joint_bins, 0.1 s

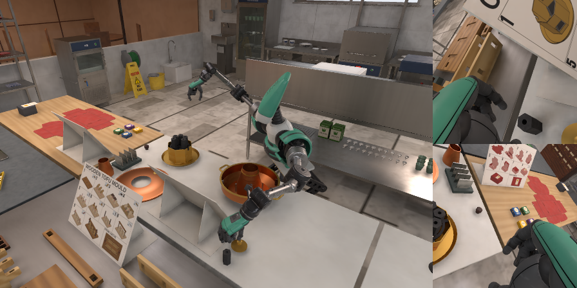R joints 146 62 -86 89 85 -99 34, 542 -350 338, 1 0 -100, 98 -17 1, 28, tips 15 17 124, 15 77 125, 7 43 74, -10 40 66, -21 39 60. L joints 114 71 -73 40 93 -78 -36, 555 670 131, -2 1 -100, -100 4 2, 31, tips 15 -15 124, 15 -78 125, 6 -44 74, -10 -40 66, -21 -39 60. Torso joints 131. Base. Camera 764 1428 981, -18 -86 -48, -98 20 0

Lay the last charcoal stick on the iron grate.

128 128 128 128 128 128 128 77 128 128 128 128 128 128 128 128 128 128 128 128 128 128 128 130 132 113 132 139 136 127 82 128 128 128 128 128 128 128 128 128 128 128 128 128 128 128 128 128 128 128
